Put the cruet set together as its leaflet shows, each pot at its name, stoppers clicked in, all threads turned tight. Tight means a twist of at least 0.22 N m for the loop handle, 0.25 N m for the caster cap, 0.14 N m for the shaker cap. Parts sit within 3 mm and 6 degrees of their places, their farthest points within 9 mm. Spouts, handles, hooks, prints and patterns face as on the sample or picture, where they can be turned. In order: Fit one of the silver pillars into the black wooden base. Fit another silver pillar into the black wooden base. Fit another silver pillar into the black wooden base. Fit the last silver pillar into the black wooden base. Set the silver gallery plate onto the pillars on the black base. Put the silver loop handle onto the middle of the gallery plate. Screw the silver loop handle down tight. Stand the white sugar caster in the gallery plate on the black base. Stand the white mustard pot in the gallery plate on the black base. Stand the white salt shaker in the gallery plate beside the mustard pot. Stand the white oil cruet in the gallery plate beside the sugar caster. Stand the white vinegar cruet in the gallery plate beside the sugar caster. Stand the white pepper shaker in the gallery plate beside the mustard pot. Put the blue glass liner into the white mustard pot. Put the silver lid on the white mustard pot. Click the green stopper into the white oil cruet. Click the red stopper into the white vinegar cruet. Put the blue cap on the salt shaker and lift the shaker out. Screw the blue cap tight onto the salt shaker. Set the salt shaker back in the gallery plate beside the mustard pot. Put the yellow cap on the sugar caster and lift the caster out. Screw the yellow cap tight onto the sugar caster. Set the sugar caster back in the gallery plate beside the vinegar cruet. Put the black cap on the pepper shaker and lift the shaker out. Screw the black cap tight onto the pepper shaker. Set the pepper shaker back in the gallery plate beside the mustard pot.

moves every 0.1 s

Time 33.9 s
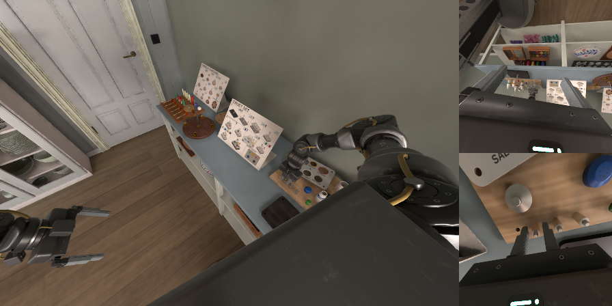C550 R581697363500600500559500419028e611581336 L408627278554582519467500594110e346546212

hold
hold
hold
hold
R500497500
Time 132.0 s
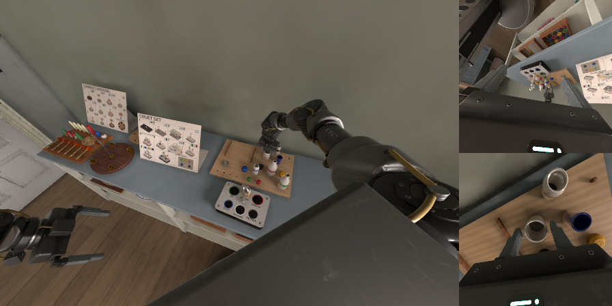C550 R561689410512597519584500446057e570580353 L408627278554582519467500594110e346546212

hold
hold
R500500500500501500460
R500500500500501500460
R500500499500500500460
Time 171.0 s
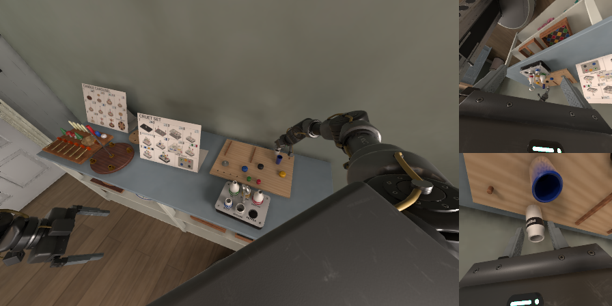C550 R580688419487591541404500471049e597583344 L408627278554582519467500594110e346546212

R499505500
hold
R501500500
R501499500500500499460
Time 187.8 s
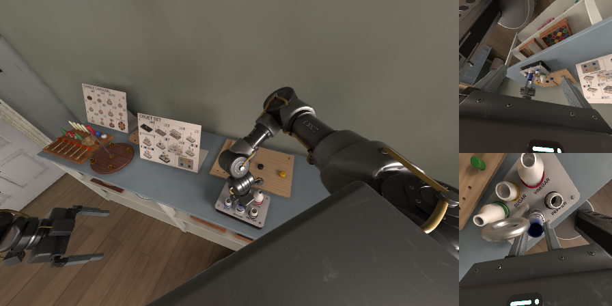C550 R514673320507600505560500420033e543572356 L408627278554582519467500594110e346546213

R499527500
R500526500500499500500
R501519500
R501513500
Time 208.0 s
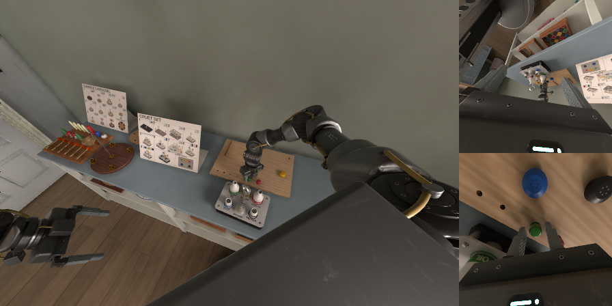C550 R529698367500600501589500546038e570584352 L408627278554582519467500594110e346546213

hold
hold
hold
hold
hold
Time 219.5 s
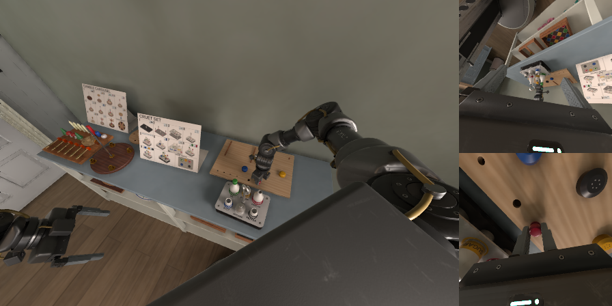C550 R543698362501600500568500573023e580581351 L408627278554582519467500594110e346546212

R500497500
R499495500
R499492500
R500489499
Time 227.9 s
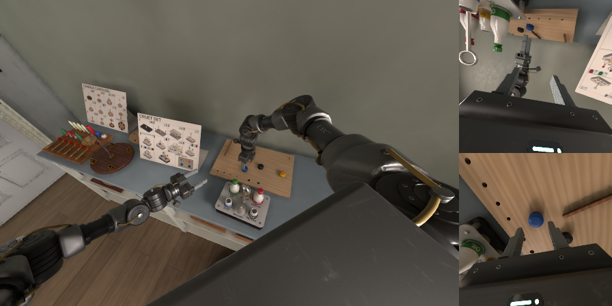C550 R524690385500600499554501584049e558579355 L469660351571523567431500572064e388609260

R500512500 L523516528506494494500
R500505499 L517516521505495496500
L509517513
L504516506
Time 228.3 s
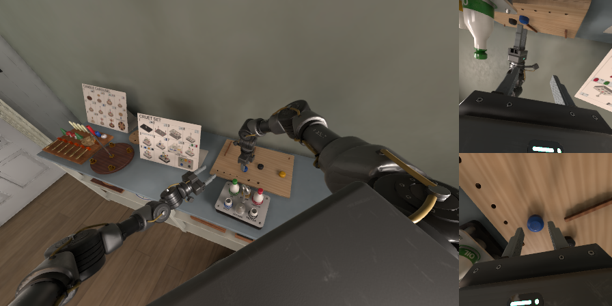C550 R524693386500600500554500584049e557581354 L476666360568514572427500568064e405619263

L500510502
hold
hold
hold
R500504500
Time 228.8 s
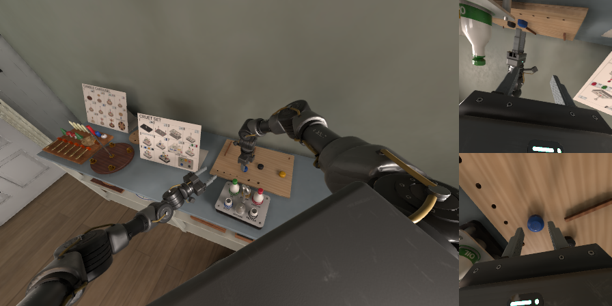C550 R524693385500600500554500584049e557581354 L477669360567514573427500568064e408620263

R500509500500501500500 L500500500
R500514500
R500516500
R500513500
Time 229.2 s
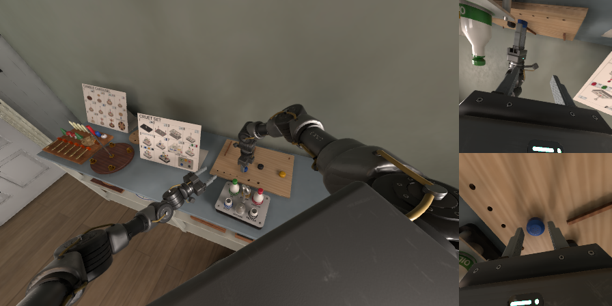C550 R524698386500600500555500584049e554585353 L477669360567514573427500568064e408620263

R500510500
R500505500
hold
hold
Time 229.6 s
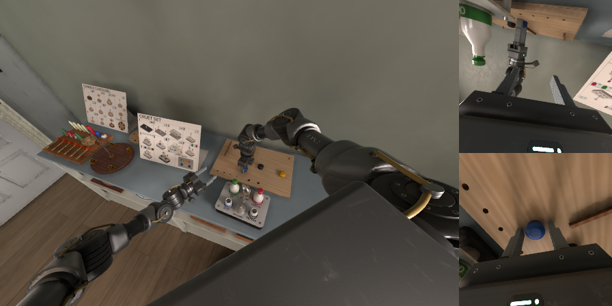C550 R524700386500600500555500584049e553587352 L477669360567514573427500568064e408620263

R500500499500500500460
R500500500500500500460
R500499500500500500460
hold
R500500500500500500463
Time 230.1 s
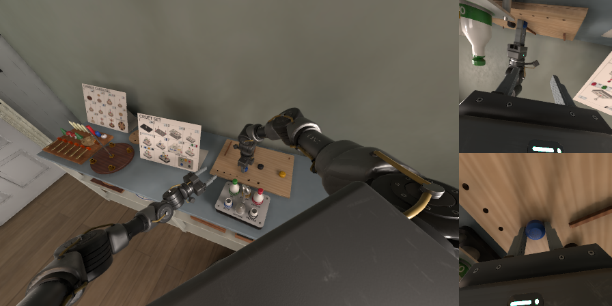C550 R524700386500600500555500584036e553587352 L477669360567514573427500568064e408620263

hold
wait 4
R500493500
R498485499
R492476494
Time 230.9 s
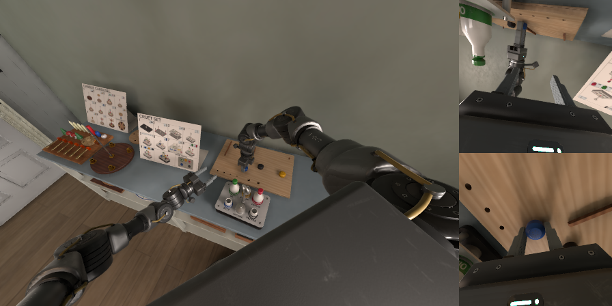C550 R524698386500600500555500584036e554585353 L477669360567514573427500568064e408620263

R485472486
R474473476
R465478467500499500500e492484505
R460481461500494500500
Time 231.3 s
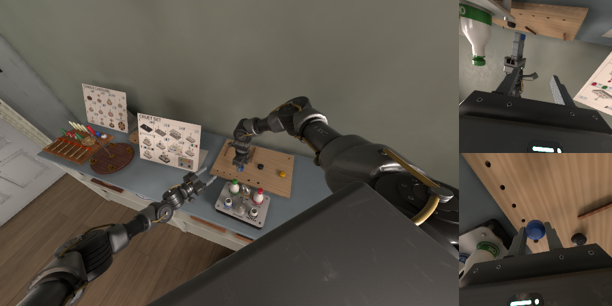C550 R515688377500600500554500584036e555578355 L477669360567514573427500568064e407620263

R461481459500489500500
R465481456499482500500
R470481455499477500500
R475483457499474500500
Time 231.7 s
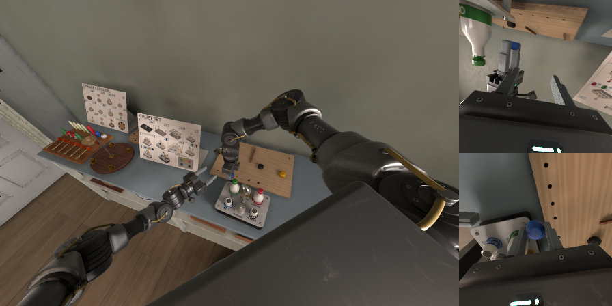C550 R501680360500600500534500594036e549573356 L477669360567514573427500568064e408620263

R479484460500473500500
R482485460500471500500
R483485458500470500500
R489488458500472499500
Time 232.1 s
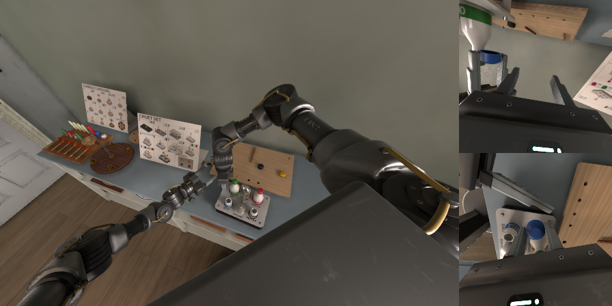C550 R494675346500600500501500600036e541569356 L477669360567514573427500568064e408620263

R496491461500476499500
R505497469499484500500
R513503477499491500500
R519510483e509506501
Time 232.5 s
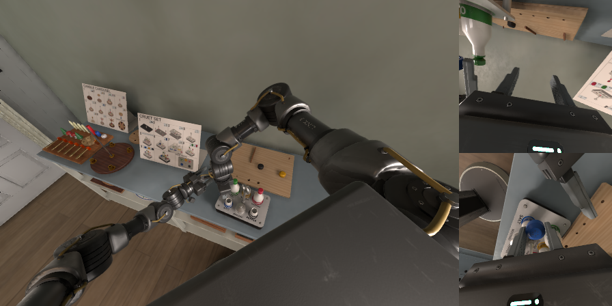C550 R494672331500600500472500596036e538568356 L477669360567514573427500568064e408620264

R519514487
R514516492
R507515495
R502510499
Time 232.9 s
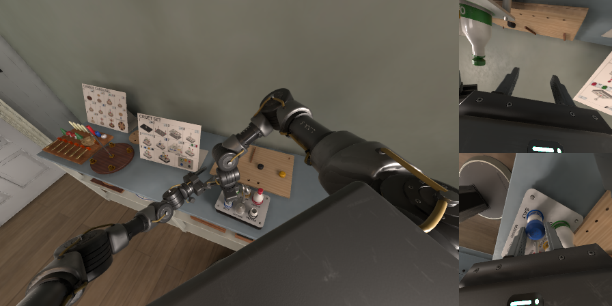C550 R499678328500600500471500596036e540573355 L477669360567514573427500568064e407620263

hold
hold
hold
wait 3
R500504499
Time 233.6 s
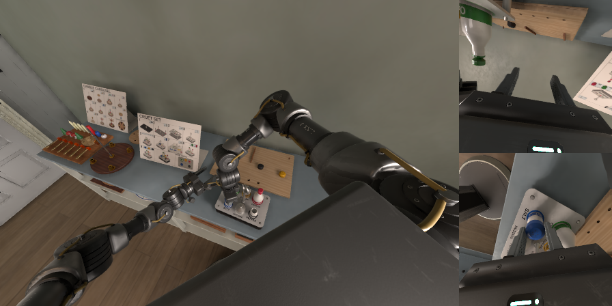C550 R499679328500600500471500596036e541574355 L477669360567514573427500568064e408620263

R500509499501499500500
R500511499
R500509500
hold
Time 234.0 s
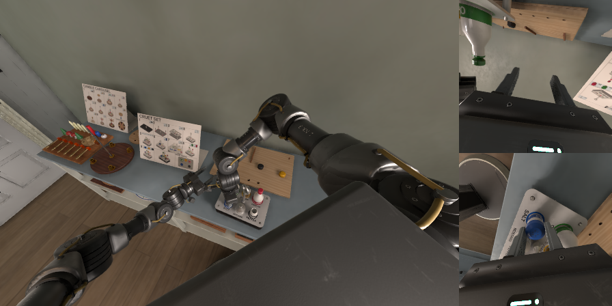C550 R499682327500600501470500595036e540576354 L477669360567514573427500568064e408620263

hold
hold
hold
R500505500
R500507500500501500500 L500500500
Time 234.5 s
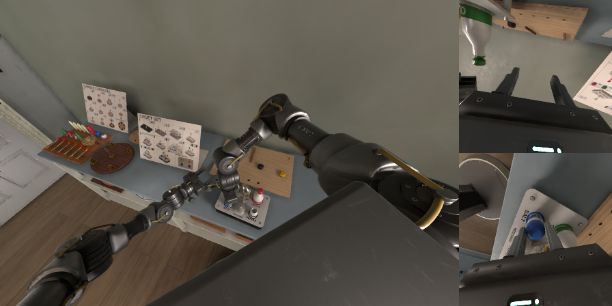C550 R499682328501600500470500595036e540576354 L477669360567514573427500568064e408620264

R500507499500507500500
R500507499500514501500
R500507500500522501500
R500507500500528501500
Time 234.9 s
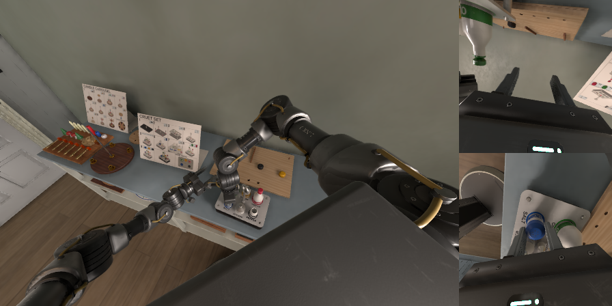C550 R499682328500600500491500600036e541577354 L477669360567514573427500568064e408620264

R500507500500531500500
R500507500500531500500
R500507500500532501500
R500507500500531501500e504508498
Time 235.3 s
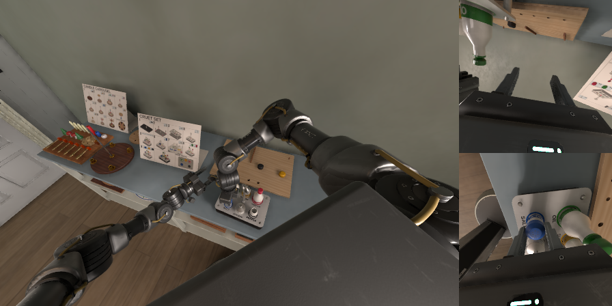C550 R499683328500600500532500595036e543580354 L477669360567514573427500568064e408620264

R500507500500527500500
R500507500501520500500
R500507500501512500500
hold
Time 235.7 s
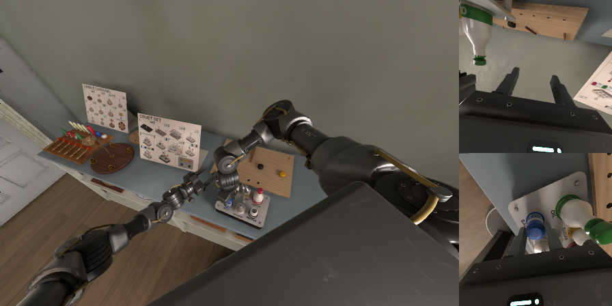C550 R499683328501600500554499584036e544581354 L477669360567514573427500568064e408620264

R500507500
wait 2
R500498500
R500488500
R500478500
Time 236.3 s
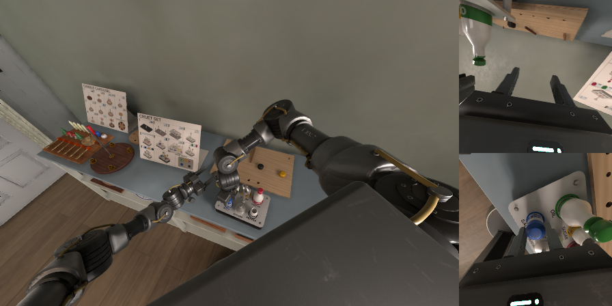C550 R499681327500600501554499584036e544580353 L477669360567514573427500568064e408620263

R500473499
R500470499
R500467500500499500500
R498458503500497500500
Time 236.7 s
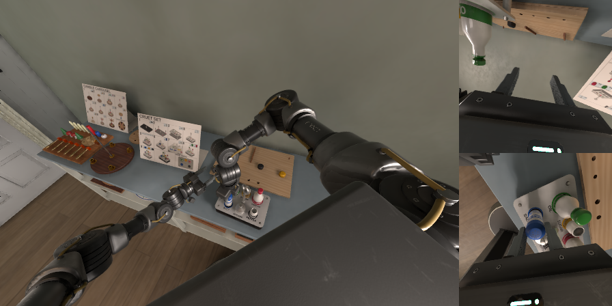C550 R499669327500600501554499584036e544572356 L477669360567514573427500568064e407620263

R495451506500493500500
R490449510499485500500
R485452515499477499500e490450503
R481463520500471499500e486453499
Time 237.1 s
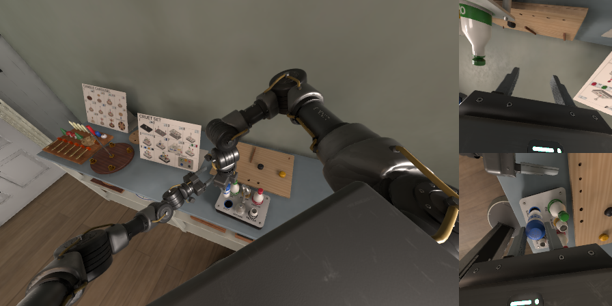C550 R496650331500600500537500593036e543556358 L477669360567514573427500568064e407620263

R478474523500468500500e486464497
R478486523500467500500e488480497
R478492524500466500500
R479497524500466500500
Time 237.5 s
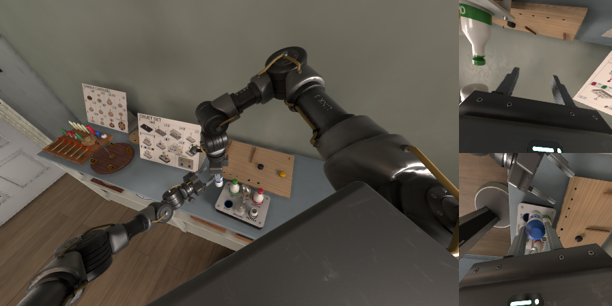C550 R487643340500600500493500600036e538545357 L477669360567514573427500568064e408620263

R478499524500466500500
R478500524501466500500
R478500523501467500500
R480501521500469500500
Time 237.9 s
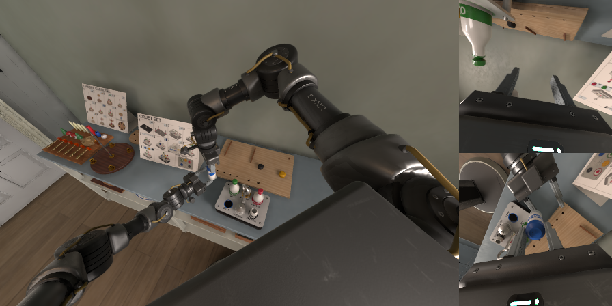C550 R479643349500600501450500586036e531544355 L477669360567514573427500568064e408620263

R483503519500472500500
R487509515500479500500
R491516510500486500500
R495525505500492500500
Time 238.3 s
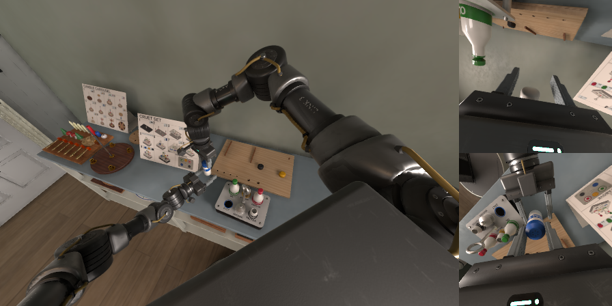C550 R473646356501600500426500567036e525545353 L477669360567514573427500568064e408620263

R498530502
R500527500
R501520499
R501510500
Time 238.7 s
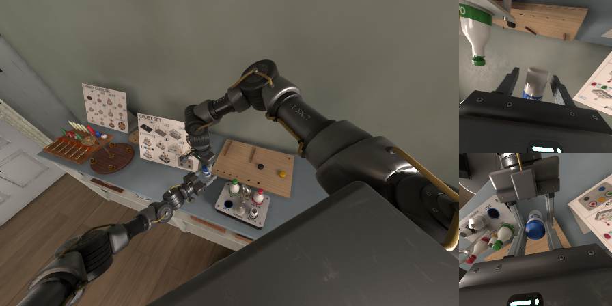C550 R473657356500600500424500565036e523552352 L477669360567514573427500568064e408620263

hold
hold
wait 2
L500500500
L499500501500500500460
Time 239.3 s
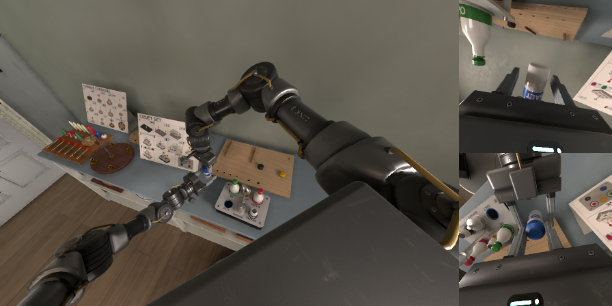C550 R473658356500600500424500565036e523553352 L477669360567514573427500568064e408620263

L499500501501500500460
L500500500501500500460
hold
L500499500500500500460
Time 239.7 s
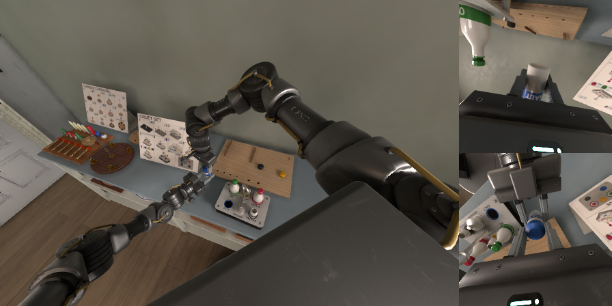C550 R473658356500600501424500565036e523553352 L477669360567514573427500568034e408620263

L500499500500500500465
hold
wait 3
R500500499500512500500
R500500500500525500500
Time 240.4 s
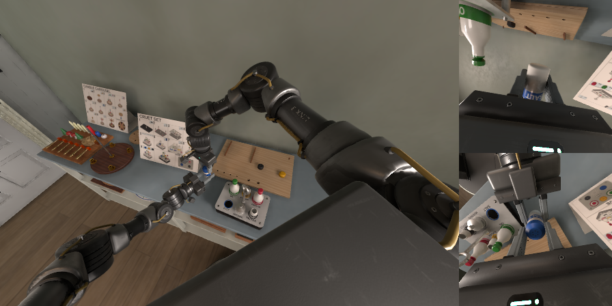C550 R473657356500600501427500569036e523553353 L477669360567514573427500568034e408620263

R500500500500540500500
R500500500500551500500
R500501500500556501500
R500501500500557501500
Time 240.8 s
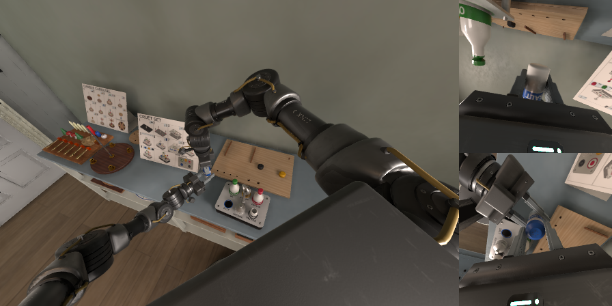C550 R473658356500600500482500598036e525558353 L476669360567514573427500568034e408620263

R500500500500557500500
R500500500500558500500
R500500500500558500500
R500500500501558500500e502509500
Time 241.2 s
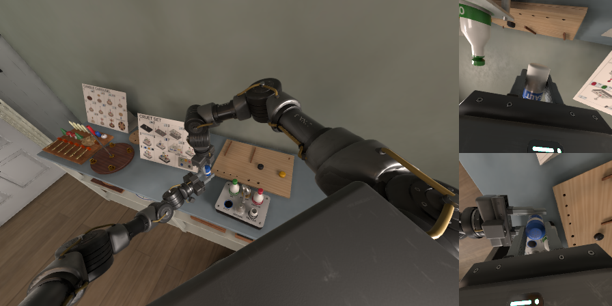C550 R473658356500600500557500582036e527564353 L476669360567514573427500568034e408620263

R500500500501557500500e502503500 Le499499502
R500500500501558501500e501500500
R500500500500558501500e501500500
R501501500500557500500e500499500
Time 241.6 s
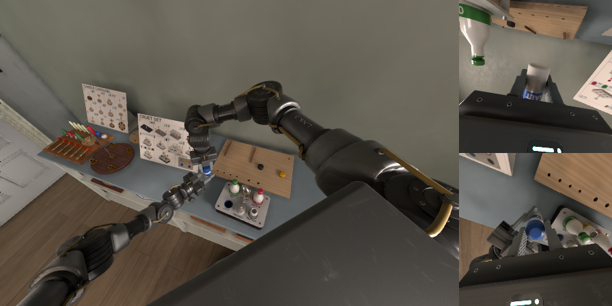C550 R473658356500600500598500518036e528565353 L477669361567514573427499568034e409620264

R501501500500558500500e501502500
R500500500501558500500e500499500
R500500500501558500500e499499500
R501500500500557500500e499500500
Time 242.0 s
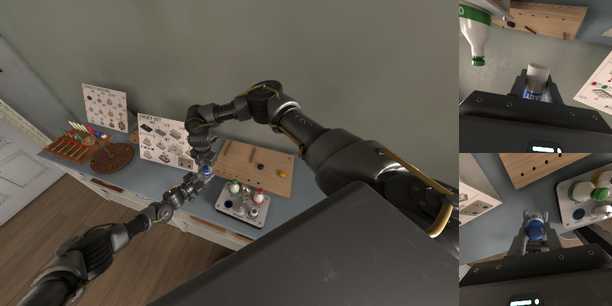C550 R473658356500600500583500444036e528564353 L477669360567514573427499568034e408620264

R501500500500558500500e500501500
R501500500500558500500e500499500
R501501499500558500500e500500500
R500500500500558500500e499498500
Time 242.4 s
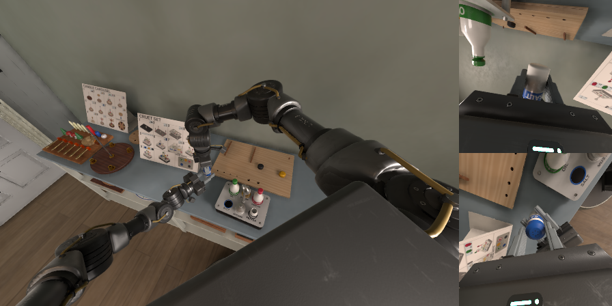C550 R473658356500600500518500402036e528565353 L477669360567514573427499568034e408620264

R500500499500558500500e499500500
R500500499500557500500e499499500
R500500499500558500500e500503499
R500500500500556500500
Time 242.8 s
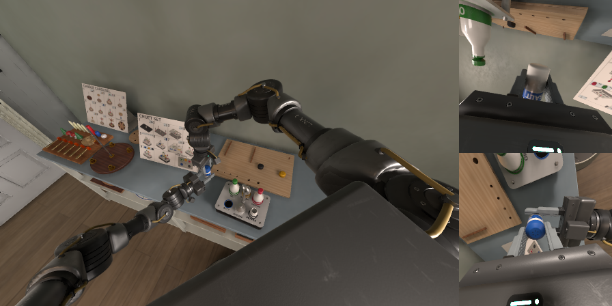C550 R473658356500600501443500418036e528565353 L477669360567514573427499568034e408620264

R501501499500548500500
R501501499500537500514e502507500
R500500500500521500500
R500500500500509500500
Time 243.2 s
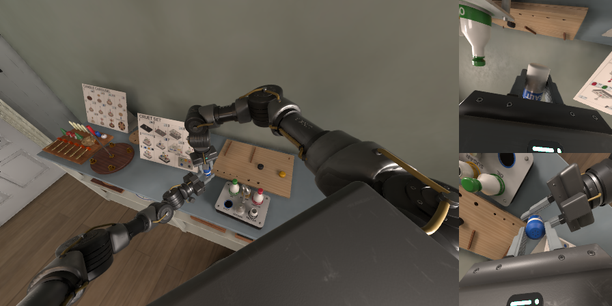C550 R473658356500600501410500457040e528567353 L476669360567514573427499568034e408620264

hold
hold
hold
R500500499500487500500
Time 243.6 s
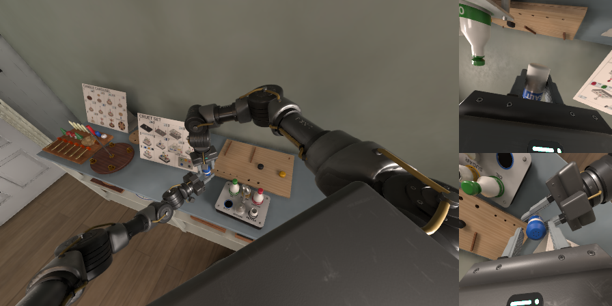C550 R473658356500600501409500459050e529567353 L476669360567514573427500568034e408620264

R500500499500474500500
R500500500500458500500
R500500500500448499500e495487500
R500500500500442499500
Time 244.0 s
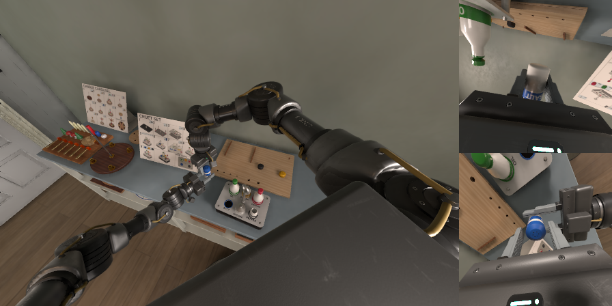C550 R473658356500600501440501420050e528565353 L476669360567514573427500568034e408620264

R500500500500441499500
R500500500500441500500e496484500
R500500500500441500500 L500500500
R500500500500441500500
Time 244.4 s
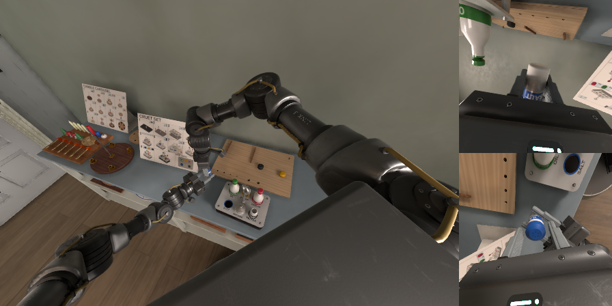C550 R473658356500600501516501401050e526559353 L476669360567514573427500568034e408620264

R500500500500441499500
R500500500500441499500
R500500500500441499500e490484497
R500500499499441500500
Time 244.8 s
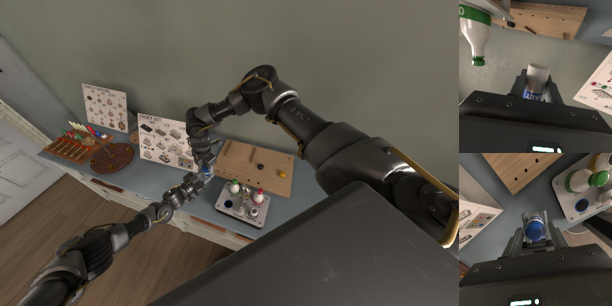C550 R473659356500600501582500443050e523554352 L476669360567514573427500568034e408620264

R500500500499441500500
R500500500500441500500e497494499
R500500500500441500500e500500500 Le499500499
R501500500500441500500e503503501
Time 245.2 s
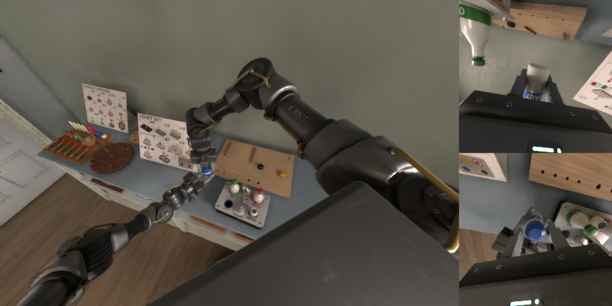C550 R473659356500600500598500519050e521551352 L476669360567514573427500568034e408620264

R500500500500441500500e501501501
R500500500500442500500e501502501
R499500499500441499500e497500499
R500501499500440499500e498501500
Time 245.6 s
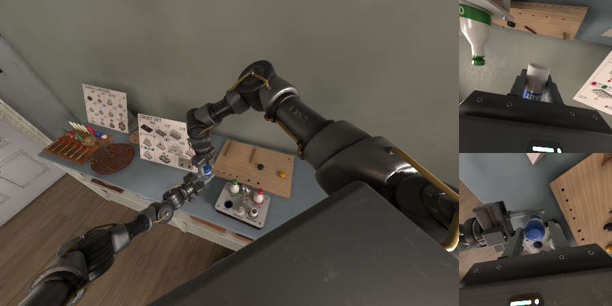C550 R473659356500600500554500584050e521552352 L476669360567514573427500568034e408620264

R499500499500441500500e500500500 Le498502500
R500499500500442500500e501498501
R500500500500441500500e500499501
R501500500500441500500e500498500
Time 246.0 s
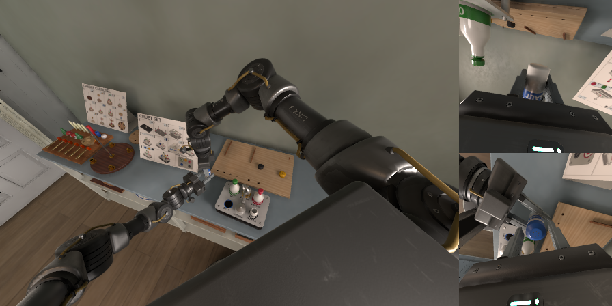C550 R473659356500600501477499597050e521551352 L476669360567514573427500568034e408620264

R501501500500441499500e499501500
R500501500500441499500e500503501
R499500500500443499500
R500501500499452500500
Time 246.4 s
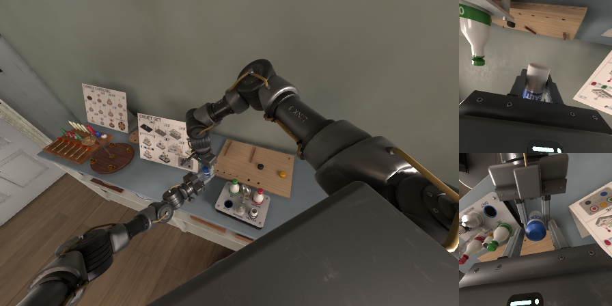C550 R473659356500600501420500560050e521551352 L476669360567514573427500568034e408620264

R500499500500462500500
R500500500500478500500
R500499499500491500500
hold
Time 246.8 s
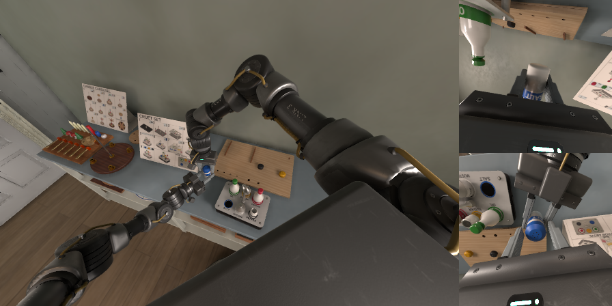C550 R473659356500600501402500519050e519549351 L476669360567514573427500568034e408620264

R500500500500500500460
R500500500500500500460
R500500500500500500460
R501500499500501500463
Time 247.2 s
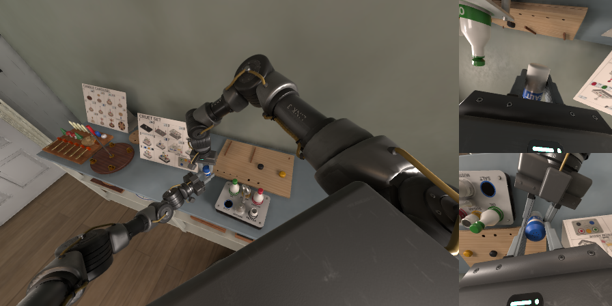C550 R473659356500600501402500518037e519549351 L477669360567514573427500568034e408620264

hold
hold
hold
R500500500500512500500
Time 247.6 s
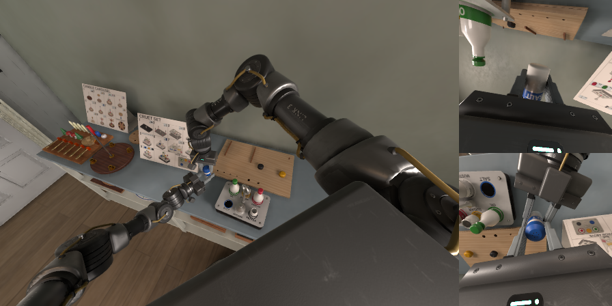C550 R473659356500600501402500520036e519549351 L477669360567514573427499568034e408620264

R500500500500525500500
R500500500500540500500
R500500500500551500500
R501500500500557500500
